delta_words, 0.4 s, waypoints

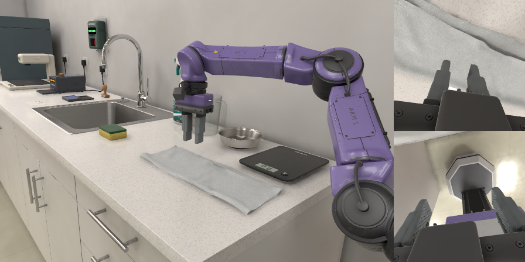R 622 177 479, 0 100 0, 66 0 -75, 94. L -3 248 790, 0 100 -1, 82 -1 -57, 29. Camera 1238, 1 28 96, 100 -3 0

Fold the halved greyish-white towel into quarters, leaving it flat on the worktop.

R right 0 tipaway 0 L left 91 down 30 away 75 cw 13
